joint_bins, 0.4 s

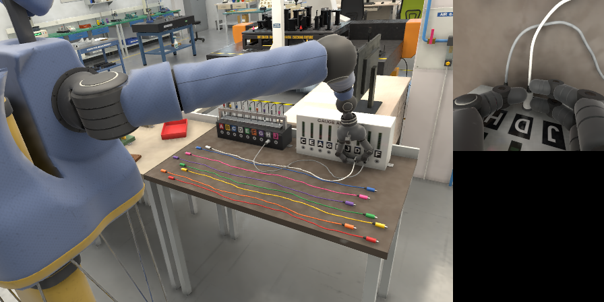R joints 96 44 -124 68 -63 3 21, 914 -586 38, 9 -18 -98, -9 98 -19, 3, tips 0 -14 159, 15 10 160, -15 13 161. Torso joints 790. Base. Camera -345 -898 779, 70 55 -47, 57 -81 -10

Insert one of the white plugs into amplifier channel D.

126 125 128 123 128 130 126 0 128 130 126 128 127 127 128 127 127 128 128 128 128
